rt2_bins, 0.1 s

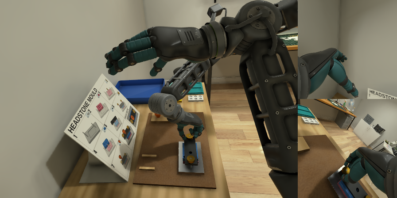R 445 -181 899, 1 0 -100, -91 -42 -1, 29, tips 15 24 124, 24 68 125, 6 68 126, -10 40 66. L 558 30 1296, 81 -15 -57, -52 -64 -57, 96, tips 15 12 123, 21 -106 124, 4 -106 125, -13 -107 122. Camera 465 371 1435, 18 -83 -53, -98 -14 -13

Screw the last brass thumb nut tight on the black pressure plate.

0 128 128 128 128 128 128 202 128 128 128 128 127 128 128 127 128 128 128 128 128 128 128 128 128 128 0 128 128 128 128 128 128 128 128 128 128 128 128
